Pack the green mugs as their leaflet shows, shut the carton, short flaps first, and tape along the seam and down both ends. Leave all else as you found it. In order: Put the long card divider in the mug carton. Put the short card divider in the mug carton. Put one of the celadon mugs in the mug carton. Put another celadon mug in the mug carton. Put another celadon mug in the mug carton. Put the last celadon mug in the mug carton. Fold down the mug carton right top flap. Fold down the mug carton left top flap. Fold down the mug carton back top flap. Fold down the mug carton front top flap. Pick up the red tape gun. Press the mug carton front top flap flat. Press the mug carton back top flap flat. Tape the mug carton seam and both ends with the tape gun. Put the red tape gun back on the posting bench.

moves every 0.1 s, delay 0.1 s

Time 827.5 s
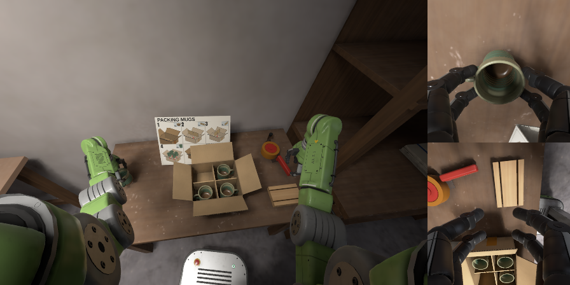C552 R587660342501600500505500400040t518472647i518528646m482528646r482472646e561612271 L373704357500600500479500598059t518538646i518463646m482463646r482538646e417623296 E505552

L501496499
L501492499500501501500
L500482499500502501500
L500471498500504501500
L501456499500509500500
L502446499500514500500
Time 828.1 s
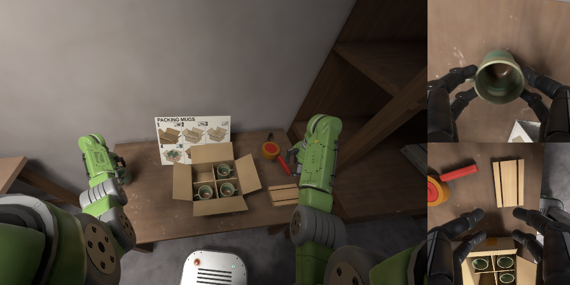C552 R588660342501600500505500400040t518472647i518528646m482528646r482472646e561612271 L373697357499600500482499598059t518538646i518463646m482463646r482538646e418623294 E505552

L506440499500518500500
L514439499499520499500
L527443500499523499500
L539451500499525500500
L552466500499524500500
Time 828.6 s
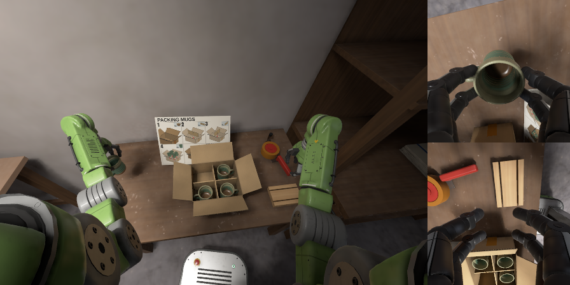C552 R588660342501600500505500400040t518472647i518528646m482528646r482472646e561612271 L378668357499600501515499599059t518538646i518463646m482463646r482538646e422617293 E505552

L560478500499522499500
L563490500499520499500
L564496500499519499500
L565499500499519499500
L565499500499519499500
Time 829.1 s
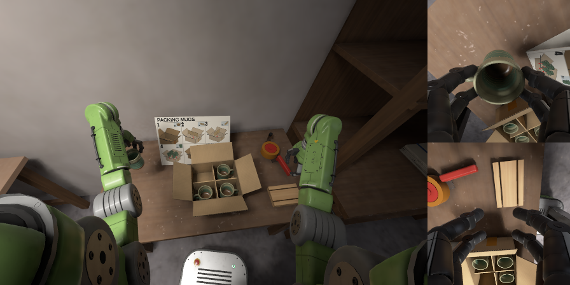C552 R587660343501600500505500400040t518472647i518528646m482528646r482472646e560612271 L408658357499600501551500586059t518538646i518463646m482463646r482538646e436616287 E505552

L564500500499518499500
L564499500500518499500
L564499500500518499500
L564499499500518499500
L564499499500518499500
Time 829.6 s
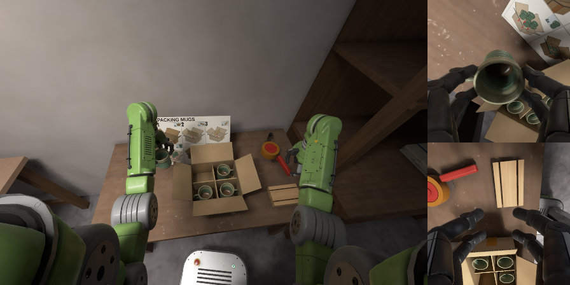C552 R587660343501600500505500400040t518472647i518528646m482528646r482472646e560612271 L441658358499600501577500564059t518538646i518463646m482463646r482538646e448617283 E505552

L564499500500518499500
L563501500500519499500
L561505500500519499500
L550517500500520499500
L536529499500519499500
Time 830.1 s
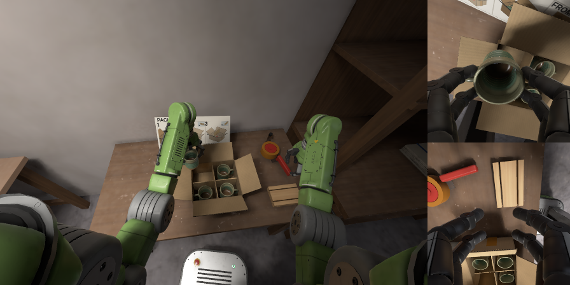C552 R587660343501600500505500400040t518472647i518528646m482528646r482472646e560612271 L475659358499600500594500535059t518538646i518463646m482463646r482538646e458616285 E505552

L519532499500515499500
L507526499501510499500
L500515499501505499500
hold
hold
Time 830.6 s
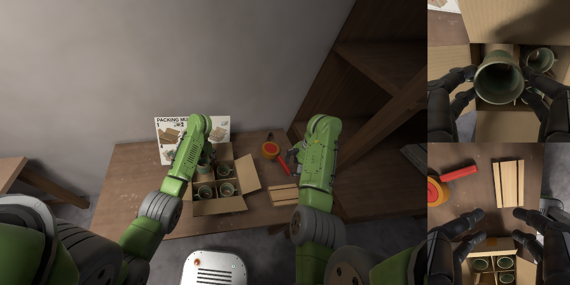C552 R587660342501600500505500400040t518472647i518528646m482528646r482472646e560612271 L485673358500600500599500512059t518538646i518463646m482463646r482538646e462622285 E505552

hold
hold
hold
hold
L498499499
hold
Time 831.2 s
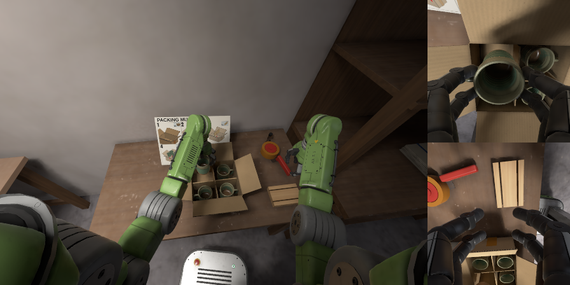C552 R587660342501600500505500400040t518472647i518528646m482528646r482472646e560612271 L485673358500600500599500512059t518538646i518463646m482463646r482538646e461622285 E505552

L499499499
hold
hold
L499512499500501500500
L499525499500502500500
L499536498500503500500
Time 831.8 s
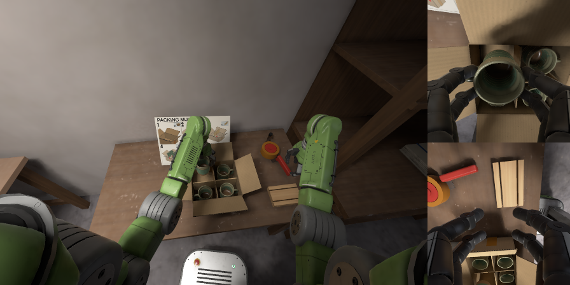C552 R587660343501600500505500400040t518472647i518528646m482528646r482472646e560612271 L485677358500600500599500511059t518538646i518463646m482463646r482538646e461623285 E505552

L499539499
L499539498501502500500
L500535498501502500500
L500525499
L500517499
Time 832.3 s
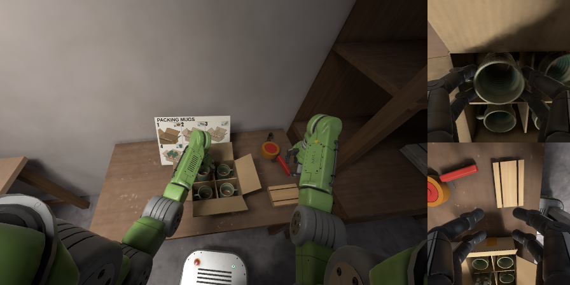C552 R587660342501600500505500400040t518472647i518528646m482528646r482472646e560612271 L485697358500600500600500507059t518538646i518463646m482463646r482538646e461629284 E505552

L499511499
L499509498
L499505499
hold
hold
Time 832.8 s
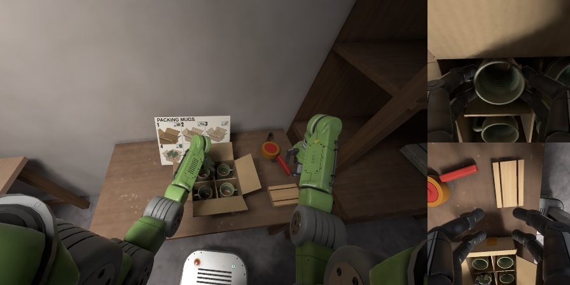C552 R587660342501600500505500400040t518472647i518528646m482528646r482472646e560612271 L485702358500600500600500507059t518538646i518463646m482463646r482538646e461631284 E505552

L500499499500501500500
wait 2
Lt500492499i500513498m500513498r500486498
Lt500497500i500505500m500504500r500495500
Lt500501500i500499500m500499500r500501500
Lt500501500i500499500m500499500r500501500
